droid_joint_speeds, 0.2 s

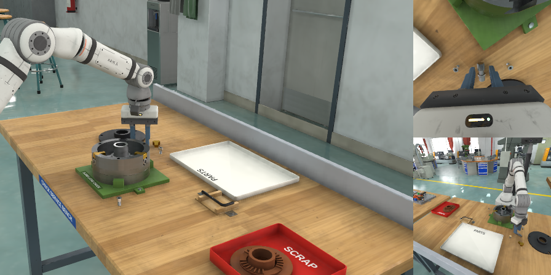R joints -20 37 81 3 60 135, 648 219 37, 4 6 -100, -89 45 -1, 32. Torso joints 347. Camera 98 -1075 580, 49 80 -35, 86 -51 4

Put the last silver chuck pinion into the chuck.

[0.01, 0.07, 0.06, 0.00, -0.13, 0.03, 0.71, 0.000]
